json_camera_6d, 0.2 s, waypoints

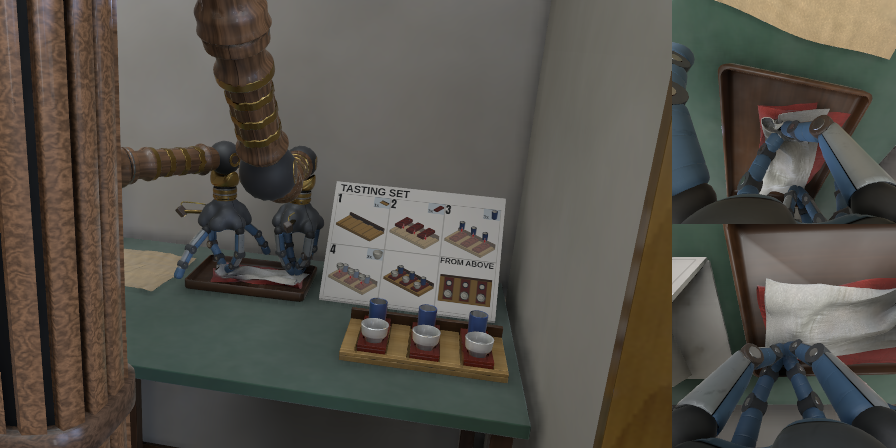R -105 115 1665, -7 96 28, -57 -27 78, 0, tips 0 -8 179, 11 0 180, 0 7 181, -11 0 180. L -284 109 1625, -4 96 27, -74 -22 64, 0, tips 0 8 175, 139 0 161, 0 -12 174, -139 0 161. Base. Camera 617, 6 -96 -28
{"right": {"position": [-0.105, 0.115, 1.665], "rotation": [-0.818, 0.110, -0.564, -0.571, -0.269, 0.776], "gripper": 0.000, "thumb": [0.000, -0.008, 0.179], "index": [0.011, 0.000, 0.180], "middle": [0.000, 0.007, 0.181], "ring": [-0.011, 0.000, 0.180]}, "left": {"position": [-0.284, 0.109, 1.625], "rotation": [-0.674, 0.175, -0.718, -0.738, -0.216, 0.640], "gripper": 0.000, "thumb": [0.000, 0.008, 0.175], "index": [0.139, 0.000, 0.161], "middle": [0.000, -0.012, 0.174], "ring": [-0.139, 0.000, 0.161]}, "base": [0.000, 0.000, 0.000]}

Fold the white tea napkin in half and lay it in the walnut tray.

{"right": {"position": [-0.106, 0.116, 1.665], "rotation": [-0.813, 0.116, -0.570, -0.578, -0.265, 0.772], "gripper": 0.000, "thumb": [0.000, 0.022, 0.158], "index": [-0.032, 0.000, 0.146], "middle": [0.000, -0.036, 0.147], "ring": [0.032, 0.000, 0.146]}, "left": {"position": [-0.284, 0.109, 1.625], "rotation": [-0.674, 0.175, -0.718, -0.738, -0.216, 0.639], "gripper": 0.000, "thumb": [0.000, -0.010, 0.164], "index": [0.140, 0.000, 0.160], "middle": [0.000, 0.000, 0.167], "ring": [-0.139, 0.000, 0.161]}, "base": [0.000, 0.000, 0.001]}
